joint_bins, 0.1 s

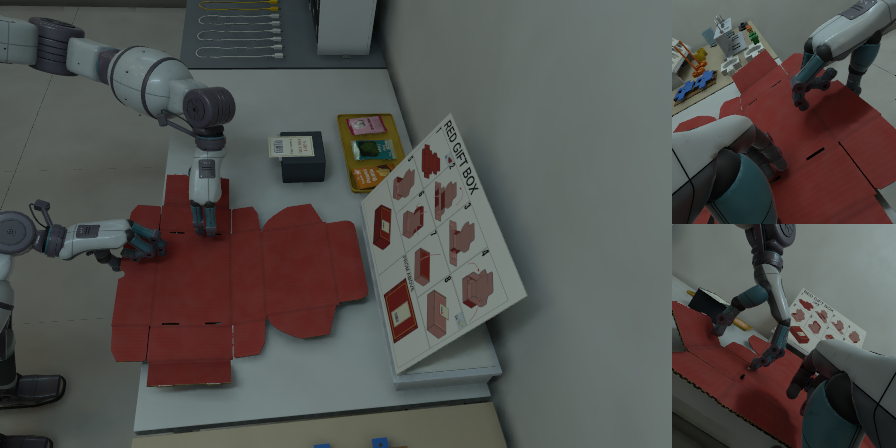R joints 28 21 -54 124 -38 -72 59, 556 36 35, 49 0 -87, 87 2 49, 39, tips 22 17 145, 22 99 146, 8 54 93. L joints 68 40 -54 91 83 -79 -48, 676 154 46, -9 13 -99, -4 99 14, 77, tips 22 -9 153, 29 -107 155, 5 -107 154. Torso joints 491. Base. Camera 816 -627 953, 14 62 -77, 99 -13 8

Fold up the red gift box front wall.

128 128 128 128 128 128 128 84 128 128 128 128 128 128 128 128 128 126 128 128 126 127 130 126 166 128 128 128 128 128 128 128 128 128 128 128 128 128
